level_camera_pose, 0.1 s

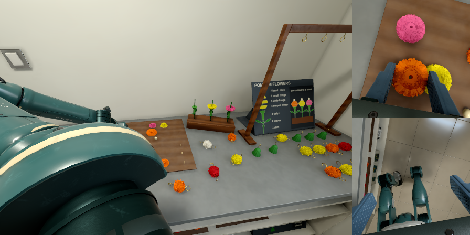R 380 123 -5, 0 100 0, 58 0 -82, 110. L -279 431 511, -6 82 57, 99 -1 12, 47. Base. Head 55 32. Camera 497, 0 54 84, 100 0 0
R595531249500600500558500418110 L430608378494582557599499512047 B500500500 E500500

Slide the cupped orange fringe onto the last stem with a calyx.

L442602382497582557600499507045
